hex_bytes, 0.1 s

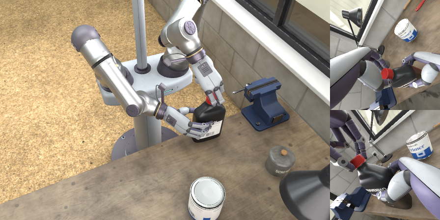R 150 867 725, 89 30 34, 35 0 -94, 49, tips 17 18 137, 25 83 138, 6 83 138, -15 83 134. L 162 759 728, 32 94 14, -43 2 90, 31, tips 17 -26 136, 25 -74 138, 5 -73 138, -11 -28 76. Camera 1881, 0 75 66, 100 0 0

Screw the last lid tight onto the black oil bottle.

800800800800800800ADE80080080080080080080080080080080080080780680187180996CD9D800800800800800800800800800800800800
